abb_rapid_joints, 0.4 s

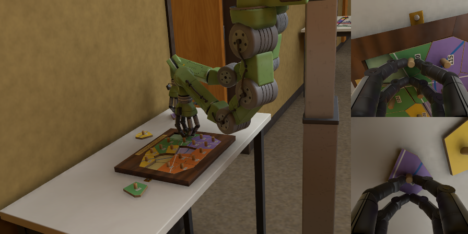R joints 17 10 47 46 133 129 -122, 558 -344 27, 0 0 -100, -52 -86 0, 7, tips 18 -12 147, 18 11 147, -18 6 146, -18 -6 146. L joints -36 -2 35 85 117 152 130, 418 -47 37, 4 -4 -100, -92 39 -5, 7, tips 18 14 147, 18 -9 146, -18 -6 146, -18 6 146. Torso joints 704. Base. Camera -129 1424 657, 35 -88 -32, -93 -34 -10
T_ROB_R: MoveAbsJ [16.9,10.3,47.1,46.0,133.3,129.3,-122.4], vmax, fine, tool0;
T_ROB_R: g_MoveTo 7.1;
T_ROB_R: Set_thumb [18.5,-11.8,147.0];
T_ROB_R: Set_index [18.4,11.3,147.3];
T_ROB_R: Set_middle [-18.4,6.0,145.7];
T_ROB_R: Set_ring [-18.4,-5.7,145.7];
T_ROB_L: MoveAbsJ [-35.6,-2.4,34.7,85.4,117.4,151.7,129.8], vmax, fine, tool0;
T_ROB_L: g_MoveTo 7.2;
T_ROB_L: Set_thumb [18.1,13.8,146.5];
T_ROB_L: Set_index [18.4,-9.4,146.4];
T_ROB_L: Set_middle [-18.4,-6.0,145.7];
T_ROB_L: Set_ring [-18.4,5.8,145.5];
Set_torso [703.8];
Set_base [0.0,0.0,0.0];

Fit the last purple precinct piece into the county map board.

T_ROB_R: MoveAbsJ [17.0,10.3,47.8,45.8,132.8,130.2,-123.0], vmax, fine, tool0;
T_ROB_R: g_MoveTo 0.0;
T_ROB_R: Set_thumb [18.4,-3.8,143.8];
T_ROB_R: Set_index [18.4,-1.8,142.3];
T_ROB_R: Set_middle [-18.4,-1.9,142.0];
T_ROB_R: Set_ring [-18.4,2.1,142.0];
T_ROB_L: MoveAbsJ [-35.6,-2.4,34.7,85.4,117.4,151.7,129.7], vmax, fine, tool0;
T_ROB_L: g_MoveTo 9.0;
T_ROB_L: Set_thumb [18.1,15.2,146.6];
T_ROB_L: Set_index [18.4,-10.6,146.4];
T_ROB_L: Set_middle [-18.4,-7.2,145.8];
T_ROB_L: Set_ring [-18.4,7.1,145.6];
Set_base [0.1,-0.1,0.0];
